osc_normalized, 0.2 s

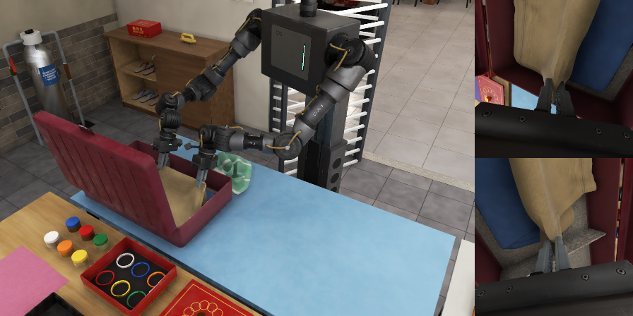R 643 -214 147, 42 14 -90, 85 29 44, 7. L 574 -12 147, 41 15 -90, -86 -28 -43, 9. Base. Camera 1120 1038 1104, -47 -67 -58, -81 59 -3

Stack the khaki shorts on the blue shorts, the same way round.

[-0.069, -0.026, -0.074, -0.017, 0.056, 0.001, 0.93, -0.071, -0.024, -0.068, -0.027, 0.064, 0.000, 0.89, 0.000, 0.000, 0.000]
